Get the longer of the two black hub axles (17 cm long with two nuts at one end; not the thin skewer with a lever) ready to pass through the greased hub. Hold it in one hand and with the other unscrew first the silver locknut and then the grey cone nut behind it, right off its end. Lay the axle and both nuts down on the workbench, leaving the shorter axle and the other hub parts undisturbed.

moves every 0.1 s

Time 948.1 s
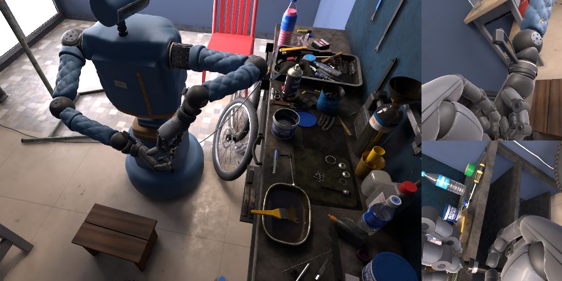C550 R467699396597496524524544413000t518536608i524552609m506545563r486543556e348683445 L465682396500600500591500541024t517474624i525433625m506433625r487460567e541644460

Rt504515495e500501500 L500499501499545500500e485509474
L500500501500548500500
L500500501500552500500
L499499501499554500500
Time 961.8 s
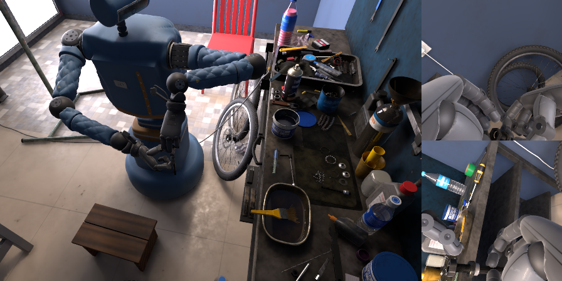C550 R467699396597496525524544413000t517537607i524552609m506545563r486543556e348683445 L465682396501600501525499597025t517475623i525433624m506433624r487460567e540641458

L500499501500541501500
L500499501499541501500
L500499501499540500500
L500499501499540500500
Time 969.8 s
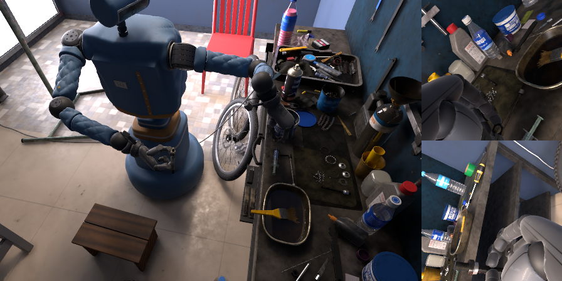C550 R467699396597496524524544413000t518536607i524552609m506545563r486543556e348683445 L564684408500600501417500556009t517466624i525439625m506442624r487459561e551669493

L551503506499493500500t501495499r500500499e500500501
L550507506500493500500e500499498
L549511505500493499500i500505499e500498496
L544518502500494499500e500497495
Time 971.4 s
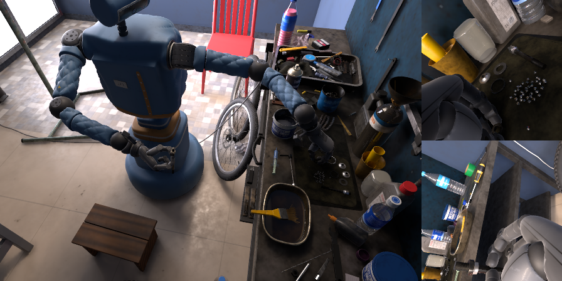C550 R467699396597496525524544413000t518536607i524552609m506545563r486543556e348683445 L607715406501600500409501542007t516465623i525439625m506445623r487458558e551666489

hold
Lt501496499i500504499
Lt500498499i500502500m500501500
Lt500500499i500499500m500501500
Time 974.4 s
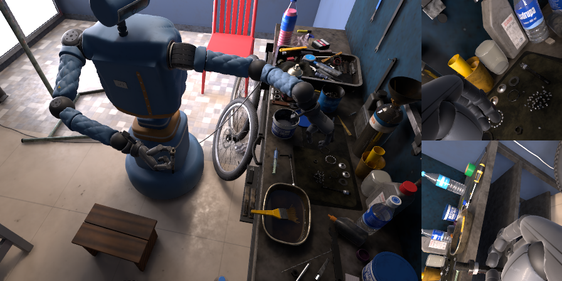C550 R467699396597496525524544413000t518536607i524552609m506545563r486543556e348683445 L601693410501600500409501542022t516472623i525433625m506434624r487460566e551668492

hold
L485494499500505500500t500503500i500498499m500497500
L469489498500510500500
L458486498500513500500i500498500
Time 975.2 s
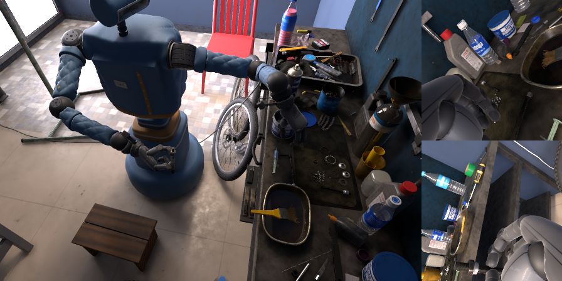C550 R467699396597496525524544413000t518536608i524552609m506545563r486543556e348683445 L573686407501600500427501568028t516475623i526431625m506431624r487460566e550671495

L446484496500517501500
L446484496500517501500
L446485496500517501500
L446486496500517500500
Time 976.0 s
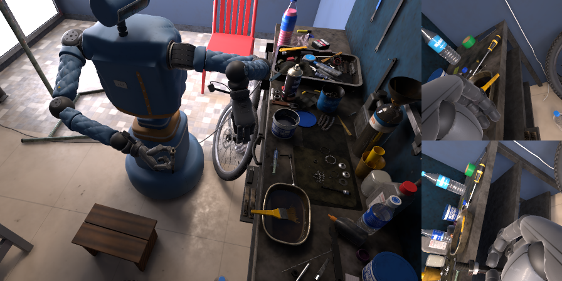C550 R467699396597496525524544413000t518536608i524552609m506545563r486543556e348683445 L525676402501600500470500595028t516475623i526431625m506431624r487460566e551663488

L446493496500518501500
L446495496500517501500
L445497496500517501500
L445497496500517500500
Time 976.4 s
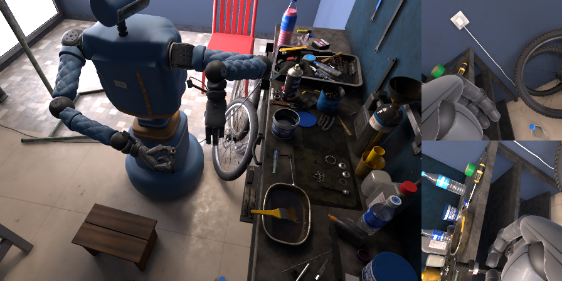C550 R467699396597496525524544413000t518536608i524552609m506545563r486543556e348683445 L501674400500600500497500600028t516475623i526431625m506431624r487460566e549655479

L445497497500517500500
L445497497500517501500
L446498496499517501500e486476473
L451503496499516501500
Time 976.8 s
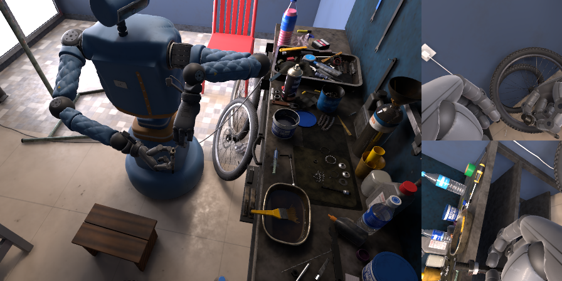C550 R467699396597496525524544413000t518536608i524552609m506545563r486543556e348683445 L477674398500600501523499597028t516475623i526431625m506431624r487460566e544645466

L459508498500513500500
L475515499500508500500
L490516500499506501500
L498510501499518501500
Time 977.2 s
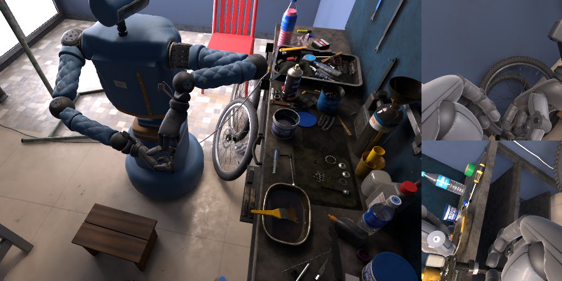C550 R467699396597496525524544413000t518536608i524552609m506545563r486543556e348683445 L465681397500600500541500591028t516475623i526431625m506431624r487460566e541642460

L500503501500532500500
L501500501500538500500
L500499501500540501500e498500498
L500499501499540501500
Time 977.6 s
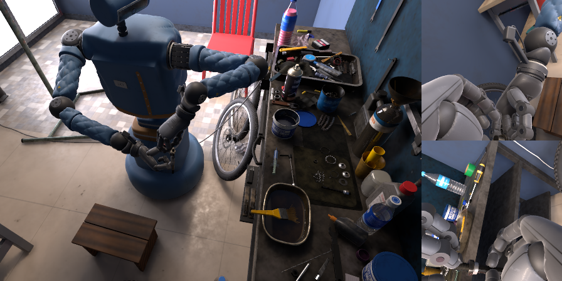C550 R467699396597496525524544413000t518536608i524552609m506545563r486543556e348683445 L465682397499600501584500554028t516475623i526431625m506431624r487460566e542645461

L500499500499541500500
L500500501500543499500
L500499501500546500500
L500499501499550500500
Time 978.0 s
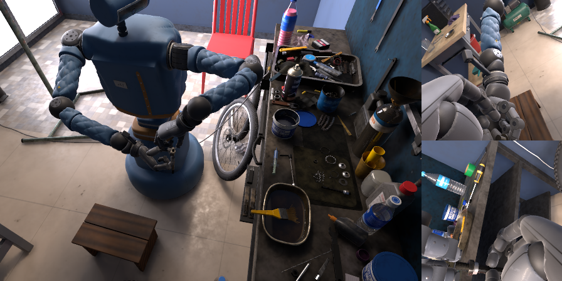C550 R467699396597496525524544413000t518536608i524552609m506545563r486543556e348683445 L466682396500600501599500489028t516475623i526431625m506431624r487460566e536644452

L499500501499553500500
L499500501500554500500e462495461
L499500500500554500500
L499500500499554499500
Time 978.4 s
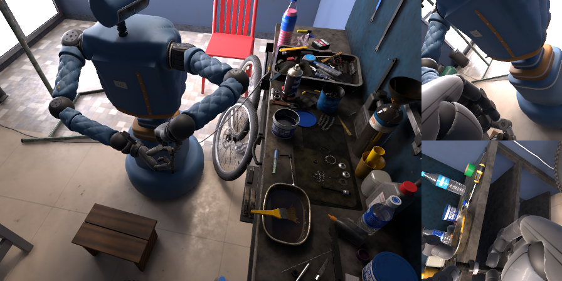C550 R467699396597496525524544413000t518536608i524552609m506545563r486543556e348683445 L466683396499600501560501420028t516475623i526431625m506431624r487460566e522642437

L499500501499552499500e463496475
L499500501499546499500e468487483
L499499501499541499500e471473490
L499499501499542499500e470465496
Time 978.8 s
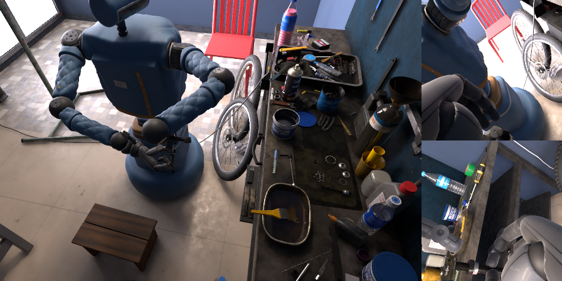C550 R467699396597496525524544413000t518536608i524552609m506545563r486543556e348683445 L465683396499600500503500400028t516475623i526431625m506431624r487460566e509636429

L499499500499547500500e470465498
L499501500500541500500e478476500
L500506501500522500500
L500510502
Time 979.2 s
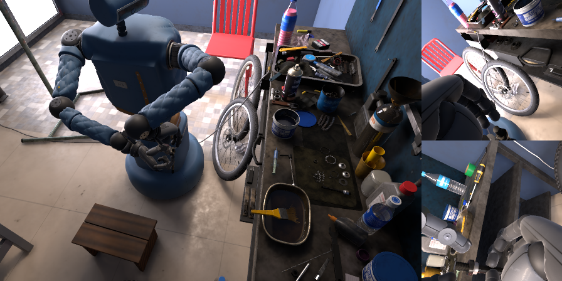C550 R467699396597496525524544413000t518536608i524552609m506545563r486543556e348683445 L465686395499600500450500414028t516475623i526431625m506431624r487460566e500626429

L500510501
L499507501
hold
hold
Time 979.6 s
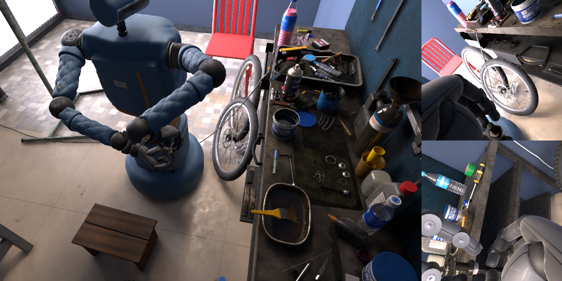C550 R467699396597496525524544413000t518536608i524552609m506545563r486543556e348683445 L465688395499600500450500413028t516475623i526431625m506431624r487460566e501628429

hold
L499499502499500499500t501495501i499506500m500504501
hold
L499498501i499506499m500504500
L499498501500496500500t500494500i500505500m500506500
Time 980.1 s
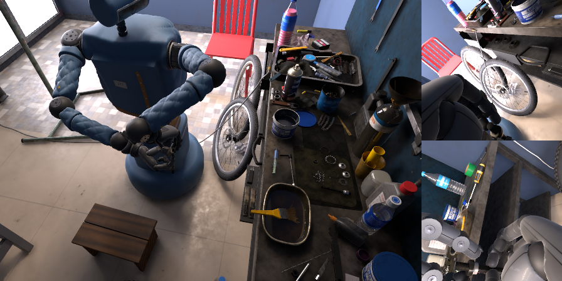C550 R467699396597496525524544413000t518536608i524552609m506545563r486543556e348683445 L465689395500600500450500413020t517471624i525436625m506434625r487460566e501627429

L499498502500477500500t500496499i500503499m500502499e501502500
L500499502500457500500t501489496i500506498m500505498r500500498
L500499502500448500500t501490496r500500497
L500498502500446501500t501492498
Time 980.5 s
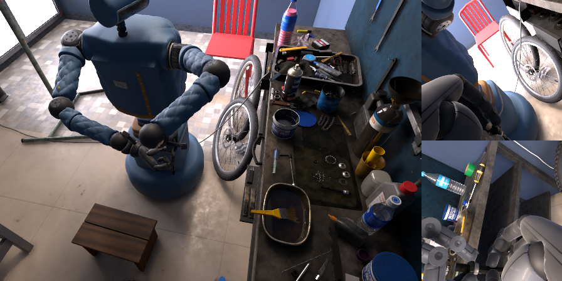C550 R467699396597496525524544413000t517536608i524552609m506545563r486543556e348682445 L465689395501600500492500400011t517466623i525439624m506439623r487460565e506630430

L500498503500446501500t502489497i499507498m500504499r500500497e535516514
L500498503500446500500t502485495i499509497m500506498r500500497e540521519
L500499503500446500500m500505498
L499498502500446500500t502486495i499508498r500500497
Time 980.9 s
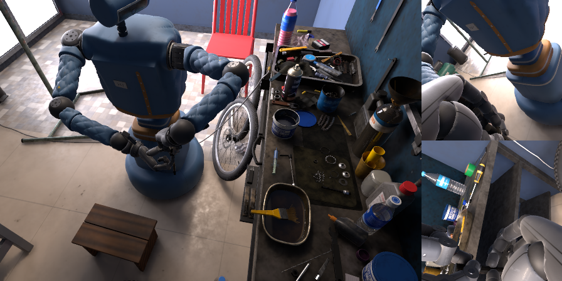C550 R467699396597496525524544413000t517536607i524552609m506545563r486543556e348683445 L466689396500600500576499435008t517465622i525440624m506441623r487460561e523636440

L498498502500446500500t502488496e533506532
L498499503500447500500t502491498i500506499m500503499r500499497
L499500502500452500500t501493498m500504498
L499501502500457500500t502494499i500503500m500504499r500499498e518504525
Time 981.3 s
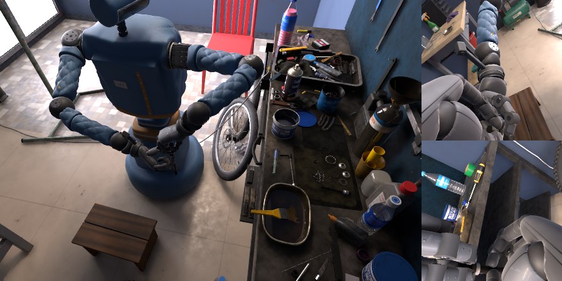C550 R466699396597496525524544413000t517536607i524552609m506545563r486543556e348683445 L465688396500600500600500508003t516462622i524444624m506441623r487459558e537639454

L499502502500460500500t501497500i500501500m500502500r500499498
L499501502500463500500t501499500r500499499
L499502501500465500500e507508509
L499502501500465499500t501500500i500499500m500501500r500500502e503509502
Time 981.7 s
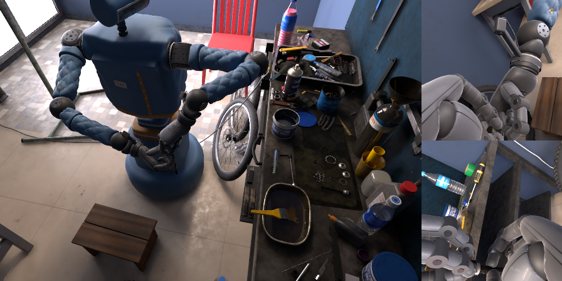C550 R466699396597496525524544413000t517536607i524552609m506545563r486543556e348683445 L465688396499600500579501561004t516464623i524444624m506442623r486458557e542642462

L500503501500464499500m500500501r500501503
L500502501500463499500t501500501i500499501m500499501r500501504e497501493
L500502501500461499500r500501504e492500485
L499503501500458499500r500501504
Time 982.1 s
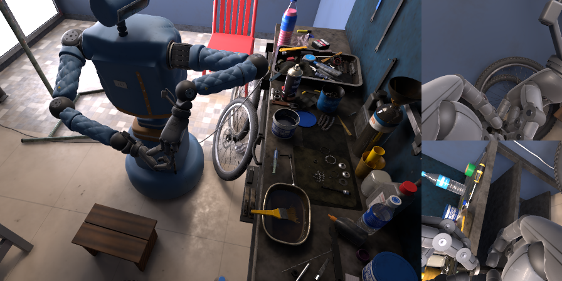C550 R467699396597496525524544413000t517536607i524552609m506545563r486543556e348683445 L465688396499600500534501594007t517466624i524442625m506441624r487459561e541643460

L499502500501455499500t500499500m500499500
L499501500501452499500i500501500r500500502
L500501500500449498500r500500502e462475462
L500500500500447498500
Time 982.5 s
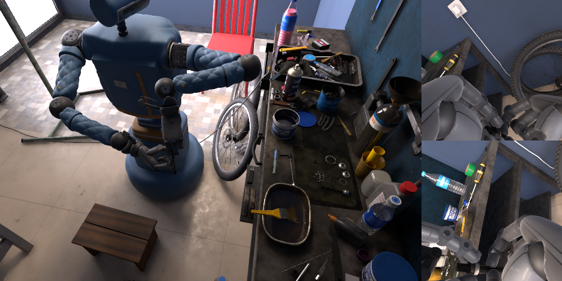C550 R467699396597496525524544413000t517536607i524552609m506545563r486543556e348683445 L465689396498600500464500593010t516467624i525441625m506439625r487459564e530635447

L500499500500446498500i500501499e454479465
L500500501501446498500e453478471
L500499501501445498500e453475478
L500498501500445499500r500500501e457478484
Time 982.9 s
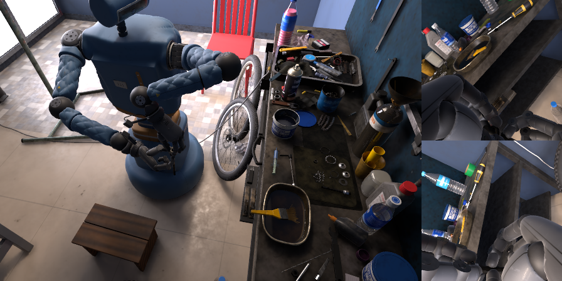C550 R467699396597496525524544413000t517536607i524552609m506545563r486543556e348683445 L465689396499600500407499536011t516467624i525441625m506439625r487459565e511625435

L500498501500447499500e464485488
L500498501500465499500
L499498501500487499500
hold
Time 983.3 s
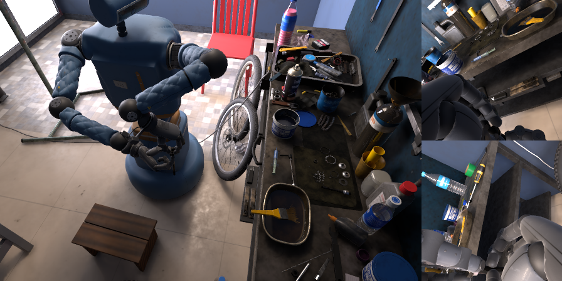C550 R467699396597496525524544413000t517536607i524552609m506545563r486543556e348683445 L465689395500600500401500484011t516467624i525441625m506439625r487459566e502621432

hold
Lt501498499m500501500
L499499501500500500500t500499500i500501500
Lt500501500i500499500m500499500
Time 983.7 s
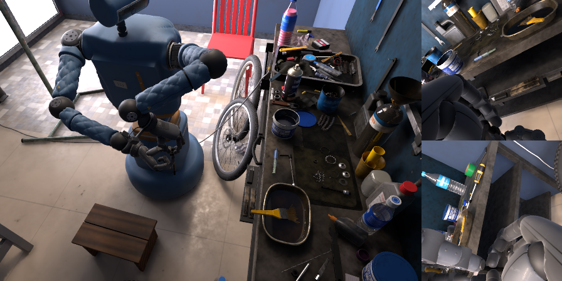C550 R467699396597496525524544413000t517536607i524552609m506545563r486543556e348683445 L465689395500600500401500484011t517467624i525441625m506439625r487459566e502621432

L499499501500504500500
L499499502500523500500t500502500i500498500m500498500
L499498502500543500500t500503500i500497500m500497500e518496511
L499498502500552500500t500506500i500495500m500495500
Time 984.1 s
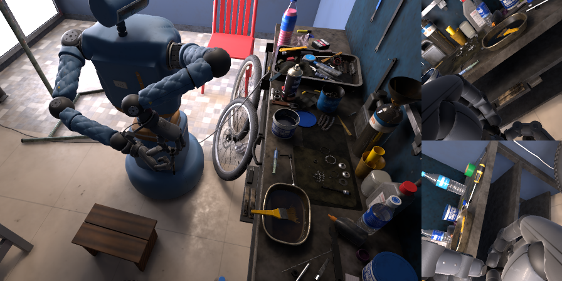C550 R467699396597496525524544413000t517536607i524552609m506545563r486543556e348683445 L465689395500600500402500518015t517469624i525438625m506437625r487459566e506620435

L499498502500554500500t500506500i501493500m500495500
L499499502500554500500t500504500i500495500m500497500r500500501e540511523
L499498502500554500500i500498500e545525525
L499498503500553500500
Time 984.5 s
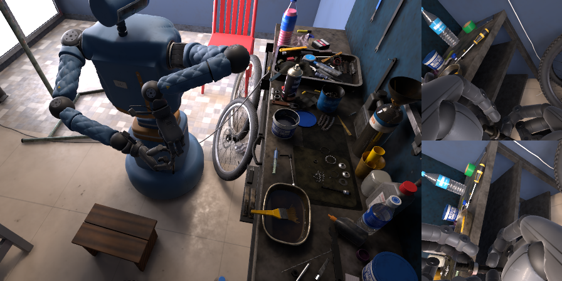C550 R467699396597496525524544413000t517536608i524552609m506545563r486543556e348683445 L465689396500600500447500585025t517474624i525432625m506433625r487459566e524626445

L500499502500551500500t500499500
L500498502500548500500
L500498502500544500500e525523526
L500499501500541501500
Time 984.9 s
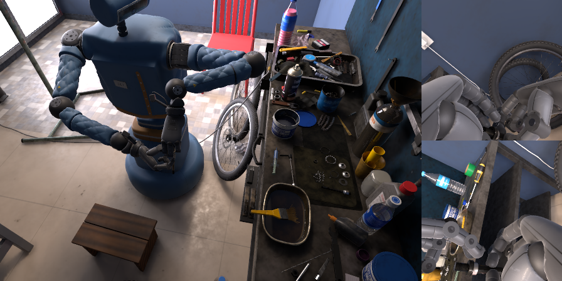C550 R467699396597496525524544413000t517536608i524552609m506545563r486543556e348683445 L465689396501600500518500598024t517473624i525433625m506433625r487459567e539639458

L500499501500539501500
L501499501500538500500
L501498501500537500500
L500498501500537500500
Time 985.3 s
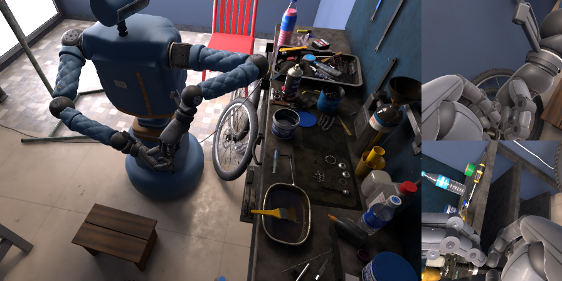C550 R467699396597496524524544413000t517536608i524552609m506545563r486543556e348683445 L465689396500600501569500572024t517473624i525433625m506433625r487459567e542644462

L500498501499537500500e495506488
L500498501499539500500e492508482
Re501503501 L500499501500543499500e486511475
L499499501500546499500
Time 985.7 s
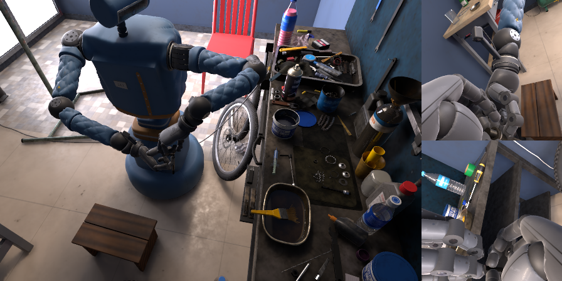C550 R467699396597496524524544413000t517536608i524552609m506545563r486543556e348683445 L466689396500600500598500520024t517473624i525433625m506433625r487459567e539648455

L499499502500550500500
L500498501500553500500
L500499501500554500500
L499499501500554500500e461495464
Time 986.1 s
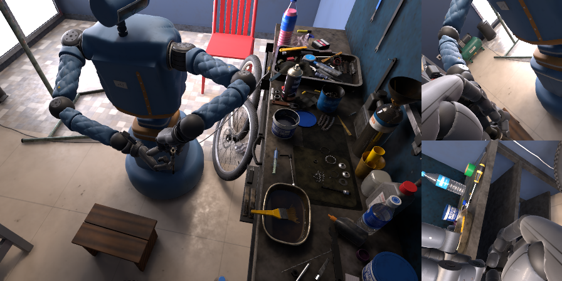C550 R467699396597496525524544413000t517536608i524552609m506545563r486543556e348683445 L466689396500600500588500453024t517473624i525433625m506433625r487459567e527648440

L499499501499555499500
L499498500499554499500e461494473
L499499500499551499500e464487479
L499498500499549499500e468474487
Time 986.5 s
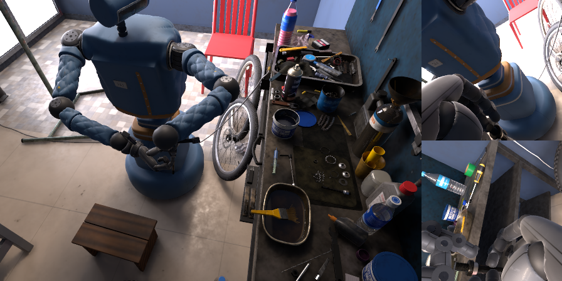C550 R467699396597496525524544413000t517536608i524552609m506545563r486543556e348683445 L465689396499600500517501401024t517473624i525433625m506433625r487459567e512644429

L499498501499550499500e469464492
L499498501499551499500e472464497
L500497501500535499500
L500498501500513499500e491494499
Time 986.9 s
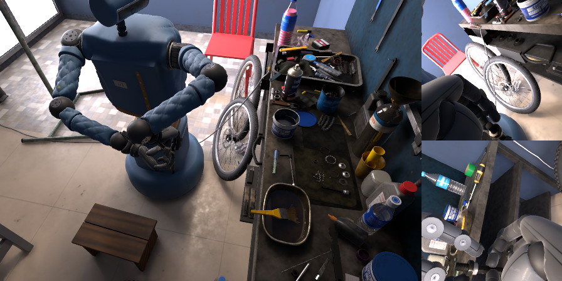C550 R466699396597496525524544413000t517536608i524552609m506545563r486543556e348683445 L465689395500600500454500411024t517473624i525433625m506433625r487459567e502631428

L500500501500502500500
hold
Lt500496500i500503500m500502500
Lt500493500i499506500m500505500
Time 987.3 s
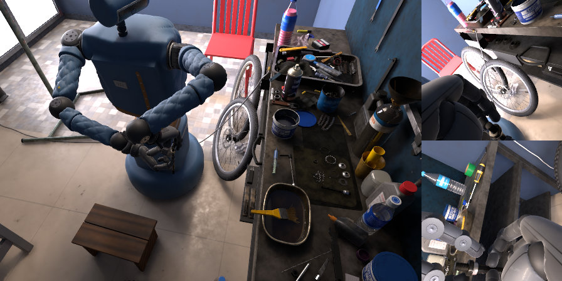C550 R467699396597496525524544413000t517536608i524552609m506545563r486543556e348683445 L465689395500600501450501414023t517473624i525433625m506433625r487459567e502630428

L500498502499499500500i499506500m500505500
Li500505500m500505500
L499498501499499500500t500498499
L499498501500482500500i500502499m500502500
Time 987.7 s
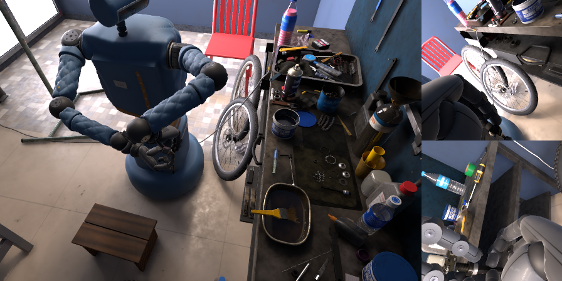C550 R467699396597496525524544413000t517536608i524552609m506545563r486543556e348683445 L466689395500600499451500413013t517468624i525438625m506439625r487459567e502630428

L500498502500460501500i500503499e508505502
L500499502500448501500
L500498502500446500500t501498499e522505510
L500498503500446500500t501497499
